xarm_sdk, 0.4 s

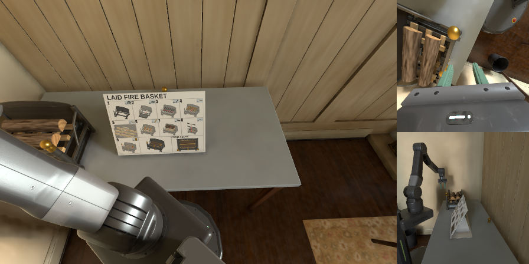R 521 103 298, -1 -1 -100, -92 38 1, 45. Base. Camera -124 -54 809, 34 -43 -83, -78 -62 0
arm.set_servo_cartesian([520.6, 103.3, 298.2, 179.7, -0.5, -112.5])
arm.set_gripper_position(347)
base.move(0.0, 0.0, 0.0)

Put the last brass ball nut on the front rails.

arm.set_servo_cartesian([527.2, 75.1, 296.8, 179.6, -0.6, -111.0])
arm.set_gripper_position(386)
base.move(0.0, 0.1, 0.0)
